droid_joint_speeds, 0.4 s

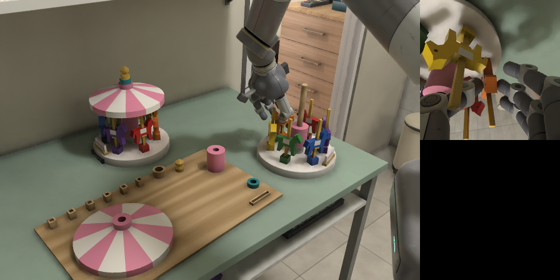R joints 18 47 -32 96 -14 39 -5, 444 -495 116, -18 -40 -90, 76 -64 13, 18, tips 0 -22 176, 30 28 178, 0 19 179, -30 28 178. Torso joints 830. Base. Camera 273 569 635, 29 -82 -50, -94 -34 1

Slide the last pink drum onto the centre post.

[-0.03, -0.16, -0.05, 0.00, -0.08, 0.17, -0.09, 0.82, 0.000, -0.007, -0.001, 0.000, -0.009, 0.000, 0.000, 0.013, -0.003, 0.000, -0.009, 0.000, 0.000, 0.000, 0.000, 0.000]
